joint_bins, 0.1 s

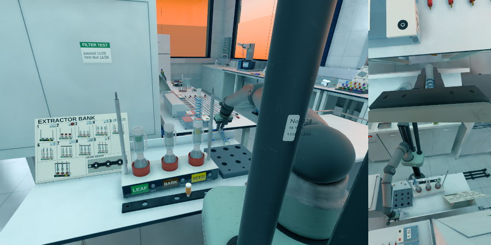R joints 7 80 22 38 -20 41 -10, 847 26 87, 40 11 -91, 27 -96 0, 18. Torso joints 568. Base. Camera -281 272 569, 93 0 -36, 0 -100 1

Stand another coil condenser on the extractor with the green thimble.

129 123 128 131 129 130 128 1 128 128 128 128
